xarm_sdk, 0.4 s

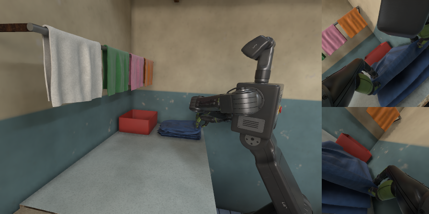R 500 -323 98, 52 12 -85, 82 21 53, 2, tips 22 35 125, 22 53 127, 9 51 127, -12 48 122, -27 49 109. L 406 -152 99, 51 13 -85, -83 -20 -52, 3, tips 14 -34 124, 20 -51 126, 9 -51 127, -13 -47 121, -28 -49 109. Base. Camera -111 936 487, 62 -75 -21, -76 -64 4
right.set_servo_cartesian([499.7, -323.2, 97.8, 148.1, 0.4, 103.8])
right.set_gripper_position(19)
right.move_thumb(21.5, 35.1, 124.8)
right.move_index(21.7, 53.4, 126.6)
right.move_middle(8.7, 51.2, 126.6)
right.move_ring(-12.4, 47.7, 122.1)
right.move_little(-27.2, 49.0, 109.3)
left.set_servo_cartesian([406.5, -152.5, 98.6, -148.5, 0.3, -76.1])
left.set_gripper_position(23)
left.move_thumb(14.0, -33.7, 124.5)
left.move_index(20.3, -51.3, 125.7)
left.move_middle(8.8, -51.4, 127.0)
left.move_ring(-12.6, -46.5, 121.1)
left.move_little(-27.9, -49.2, 109.3)
base.move(0.0, 0.0, 0.0)

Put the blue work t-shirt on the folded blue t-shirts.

right.set_servo_cartesian([498.3, -324.3, 92.2, 148.4, 0.3, 104.6])
right.set_gripper_position(0)
right.move_thumb(20.1, 73.7, 105.0)
right.move_index(18.1, 28.2, 114.2)
right.move_middle(4.7, 39.5, 119.6)
right.move_ring(-12.9, 46.6, 121.1)
right.move_little(-27.1, 49.0, 109.3)
left.set_servo_cartesian([406.0, -152.4, 99.0, -148.5, 0.3, -76.1])
left.set_gripper_position(0)
left.move_thumb(20.0, -71.7, 106.3)
left.move_index(19.3, -29.7, 115.1)
left.move_middle(4.6, -37.6, 119.9)
left.move_ring(-11.8, -43.3, 119.4)
left.move_little(-27.8, -49.1, 109.3)
